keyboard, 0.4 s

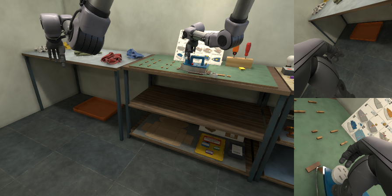R 306 247 1237, -3 100 0, 5 0 100, 48, tips 15 15 124, 23 78 125, 5 79 125, -11 41 64, -27 38 58. L -448 210 867, 0 100 0, 47 0 -88, 96, tips 15 12 123, 26 -105 124, 5 -106 125, -16 -106 122, -40 -102 103. Base. Camera 1141, 0 43 90, 100 -1 0

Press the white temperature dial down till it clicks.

R> r13 e1 l1 x1
